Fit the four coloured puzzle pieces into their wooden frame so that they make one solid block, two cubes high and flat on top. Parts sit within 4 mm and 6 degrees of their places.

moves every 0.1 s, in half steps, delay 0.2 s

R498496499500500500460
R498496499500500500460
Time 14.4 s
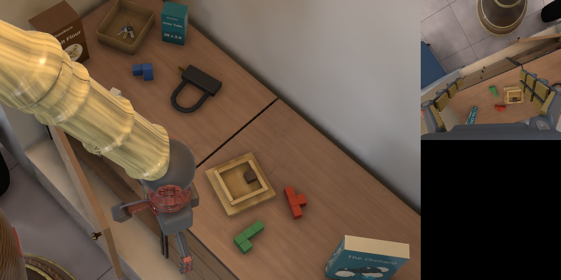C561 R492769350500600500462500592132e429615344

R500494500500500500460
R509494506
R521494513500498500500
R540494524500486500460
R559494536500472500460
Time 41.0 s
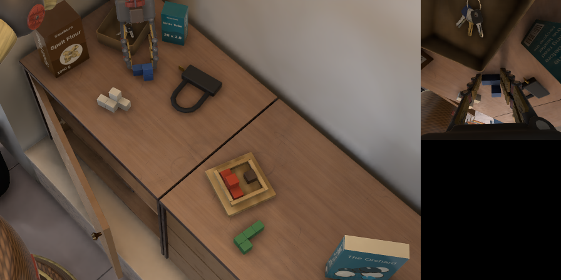C561 R467821487507592463598500518048e420706428

R513448477507498503500
R524434462515498506500
R535426445527498513500
R541428435536496517500
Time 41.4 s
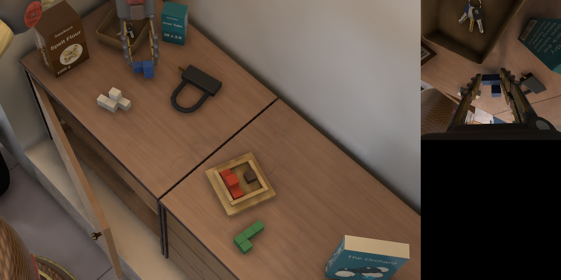C561 R468815486507593464598500519048e420701425

R548432429542494519500
R549438427542494519500
R552450424543494517500
R555462421543492517500
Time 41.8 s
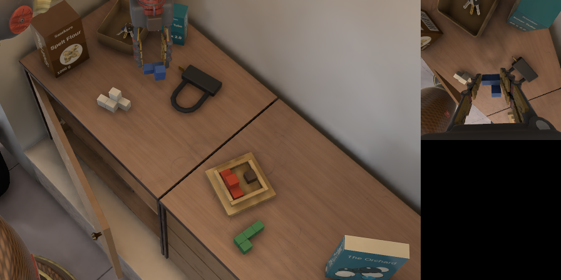C561 R478799471495600493597507523048e425676399

R557472415543492517500
R558480413543494515500
R558486413544494513500
R559490412544494513500
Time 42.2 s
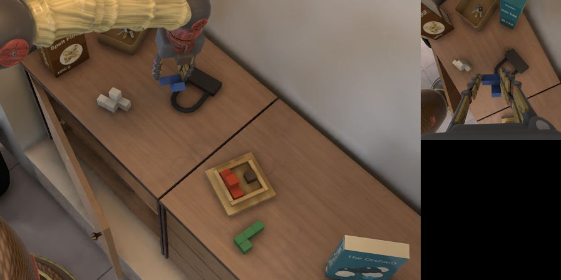C561 R491792454481595523594511531048e432670380

R561494412544494513500
R559496412544494513500
R559500412544494513500
R559504412547496512500
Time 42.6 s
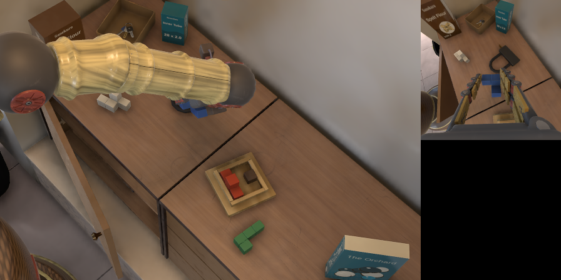C561 R504791435471580552592509538048e445675365

R558512413547496512500
R556516414545496511500
R553522420539496509500
R548528429533498509500
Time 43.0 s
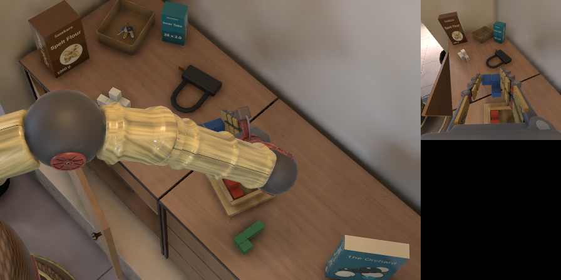C561 R517793417462556574590504543048e461691350

R530530452519498506500
R513530477
R501518496
R497508503
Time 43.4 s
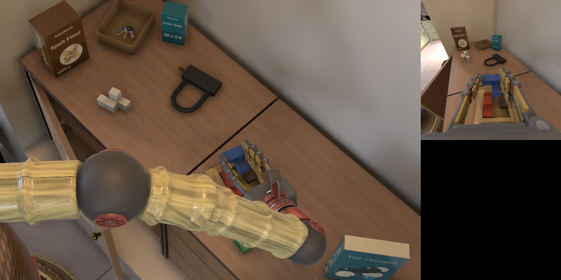C561 R526799403459537583590500544048e471707342

R495502502500500500500
hold
hold
hold
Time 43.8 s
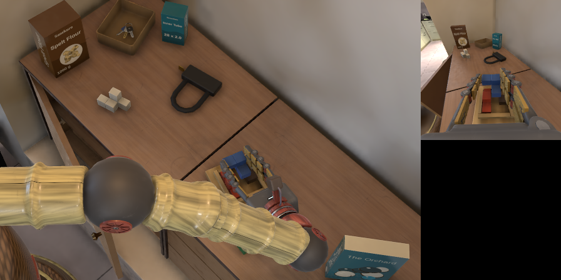C561 R526801403459538583590500545048e472708342

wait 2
R497496503
hold
R497496503
hold
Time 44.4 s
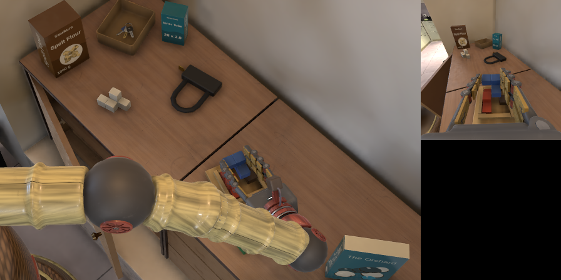C561 R526801404459538583589500545048e472708342

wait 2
R498498499
R496502499
R496504499
R497504497
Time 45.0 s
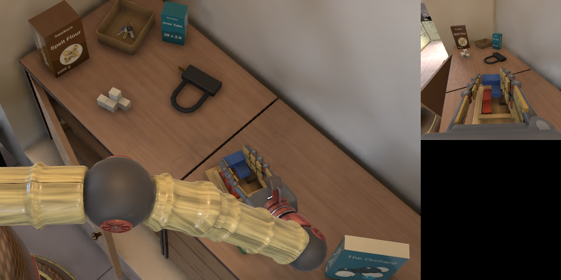C561 R526802404459538583589500545048e472708343

R497504497498502499500
R496506499
R497506501
R497508501
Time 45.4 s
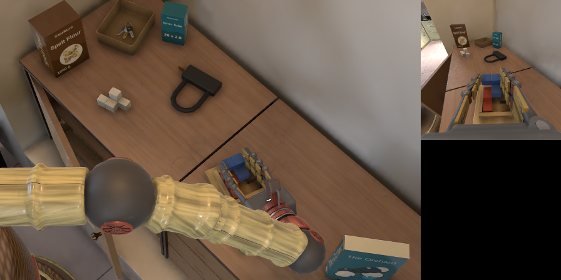C561 R525804403459538583590500544048e472708342

R497510501
R497508501
R498506499
R498508499
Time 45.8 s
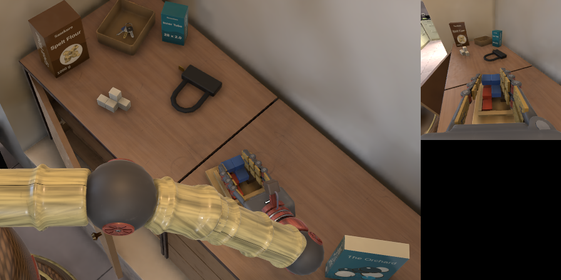C561 R525806403459538583590500544048e472710342

R497508501
R497508501
R497508501
R498508499
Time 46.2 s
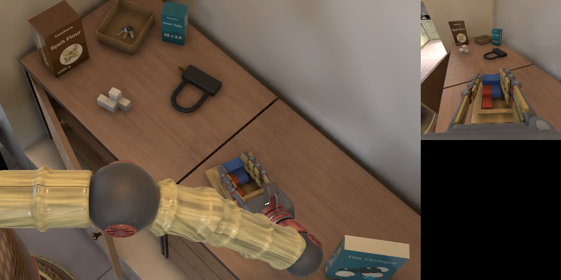C561 R525809403459538583590500544048e473712342

R498508499
R499506502
R499506502
R499508502
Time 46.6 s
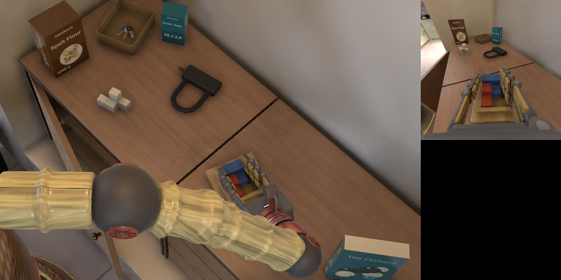C561 R525811403459538583590500544048e473713342

R497508501
R497506501
hold
hold
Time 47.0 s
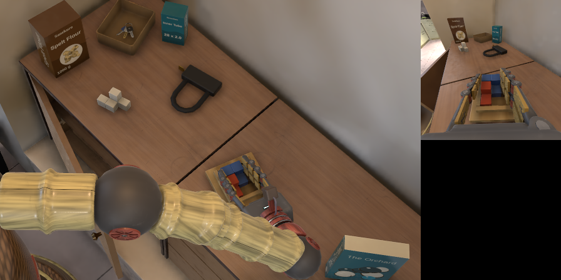C561 R525813403459538583590500544048e474715342

R497496501
hold
hold
hold
R497496501500500500511
